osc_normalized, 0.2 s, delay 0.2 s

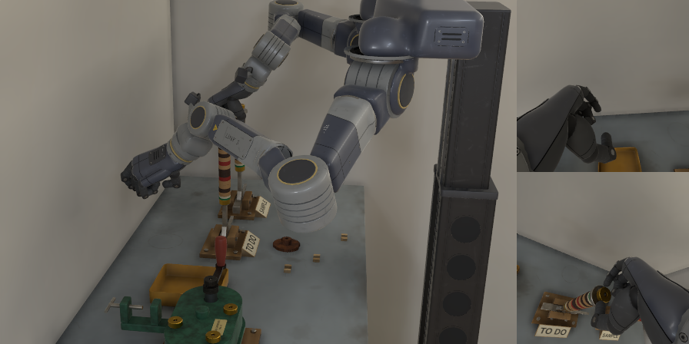R 426 -118 290, -1 0 -100, 96 -27 -1, 16, tips 16 25 106, 17 68 108, 6 44 70, -10 40 62, -22 40 55. L 524 154 253, 14 -49 -86, -96 -28 0, 24, tips 16 -19 106, 17 -74 108, 7 -43 74, -10 -40 66, -21 -39 59. Base. Camera 130 1460 782, 13 -93 -34, -99 -14 1

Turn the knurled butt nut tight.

[0.006, -0.004, 0.000, 0.007, -0.004, 0.500, 0.67, 0.000, 0.000, 0.000, 0.000, 0.000, 0.000, 0.000, 0.000, 0.000, 0.000, 0.000, 0.008, 0.000, 0.000, 0.000, -0.001, -0.004, 0.001, 0.000, 0.000, 0.000, 0.49, 0.000, 0.000, 0.000, 0.000, 0.000, 0.000, 0.000, 0.000, 0.000, 0.000, 0.000, 0.000, 0.000, 0.000, 0.000, 0.000, 0.000, 0.000]
